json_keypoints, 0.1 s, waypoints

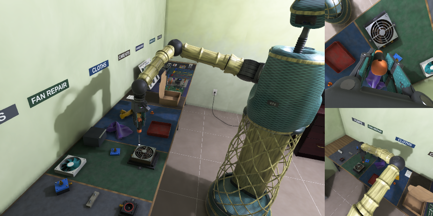R 736 -557 233, 1 0 -100, 94 -33 1, 31. Base. Camera 1353 160 858, -66 -58 -48, -68 73 6
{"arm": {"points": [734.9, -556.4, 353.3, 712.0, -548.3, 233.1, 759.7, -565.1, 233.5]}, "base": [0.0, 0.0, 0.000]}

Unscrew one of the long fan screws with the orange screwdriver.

{"arm": {"points": [735.5, -556.9, 350.7, 726.5, -557.8, 230.6, 746.4, -555.3, 230.8]}, "base": [-0.2, 0.0, 0.001]}
